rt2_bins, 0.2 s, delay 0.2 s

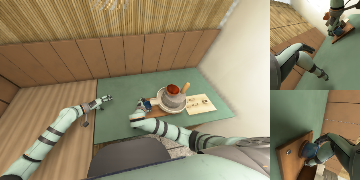R 371 -149 45, 19 -72 -66, 96 27 -1, 61, tips 13 1 105, 16 74 105, 4 74 105. L 418 109 63, 29 -50 -82, -41 70 -58, 81, tips 13 10 103, 18 -89 104, 3 -89 105. Base. Camera 96 -13 617, 58 -11 -80, -17 -98 1

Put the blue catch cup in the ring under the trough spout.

0 128 128 128 128 128 128 25 128 128 128 128 128 128 128 128 128 128 128 128 128 128 128 0 128 128 128 128 128 128 128 128 128 128 128 128
